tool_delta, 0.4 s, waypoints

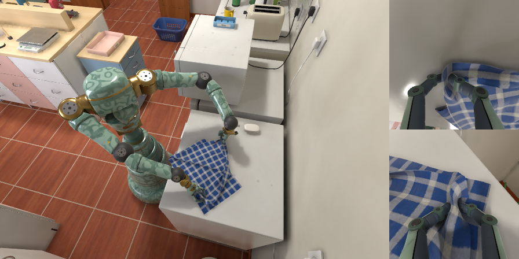R 12 925 240, 67 60 -45, -54 -2 -84, 5, tips 0 -8 95, 0 7 94. L 117 925 542, -18 98 -1, 7 0 -100, 0, tips 0 -3 93, 0 -12 95. Camera 1784, -3 83 56, 100 3 0

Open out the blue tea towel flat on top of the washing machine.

R499500501499499500503t500499501i500502502 L500500502t500474469i500540453
